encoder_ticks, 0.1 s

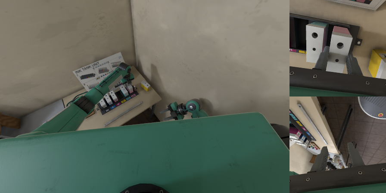R joints -21 24 -4 130 -121 86 -101, 316 -160 185, 4 67 -74, -82 -40 -41, 44. L joints 45 11 -55 64 40 -89 68, 654 86 105, 0 2 -100, 47 -88 -2, 36. Torso joints 855. Base. Head -6 61. Camera 120 -8 828, 49 -5 -87, -11 -99 0
1811,2318,1997,3524,677,3031,895,44,2561,2168,1427,2771,2504,1040,2817,36,855,0,0,2048,1979,2737

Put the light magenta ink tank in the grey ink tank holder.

1811,2317,1997,3524,676,3031,895,44,2562,2163,1426,2759,2503,1042,2814,0,855,0,0,2048,1980,2737
